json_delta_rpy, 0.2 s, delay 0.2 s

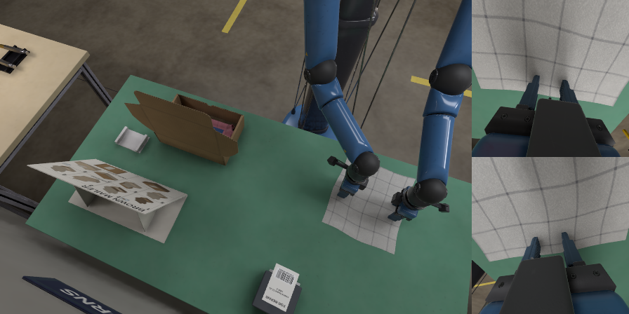R 476 -67 813, 0 0 -100, 87 -50 0, 45. L 567 93 813, 0 0 -100, -87 50 0, 43. Base. Camera 816 -421 1850, -43 -4 -90, 3 100 -5

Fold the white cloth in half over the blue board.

{"right": {"position": {"x": 0.3, "y": 0.1, "z": 0.0}, "rotation": {"roll": -0.1, "pitch": -0.1, "yaw": 0.0}, "grip": 0.35}, "left": {"rotation": {"roll": 0.2, "pitch": 0.0, "yaw": 0.0}, "grip": 0.35}}
